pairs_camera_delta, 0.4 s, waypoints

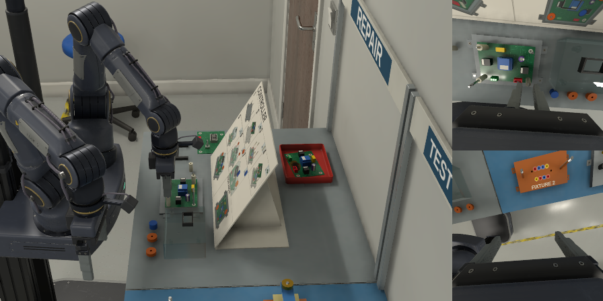R -272 216 1367, 0 83 55, -7 55 -83, 110. L -160 106 1798, 0 83 55, 4 55 -83, 22. Base. Camera 2002, 0 -83 -55

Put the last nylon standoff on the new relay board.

R: position x=+0 y=+0 z=+0 rotation rx=+0.0 ry=-0.1 rz=+0.1 | L: position x=+17 y=-48 z=+41 rotation rx=+0.2 ry=-0.8 rz=-0.4 | base forward=+0 left=+0 turn_left=+0.0
